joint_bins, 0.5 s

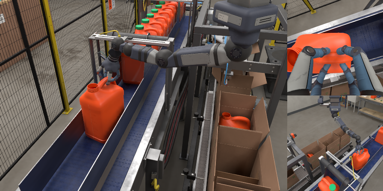R joints -124 65 39 4 -81 138, -375 574 803, -20 32 -92, 92 -27 -30, 45, tips 0 -29 145, 22 -6 144, -2 33 144, -34 4 147. Torso joints 579. Base. Camera -824 -675 1538, 41 73 -55, 87 -49 -1

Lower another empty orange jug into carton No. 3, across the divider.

129 132 119 121 134 125 132 128 114 129 151 132 129 129 142 130 117 125 128 128 128 128 128
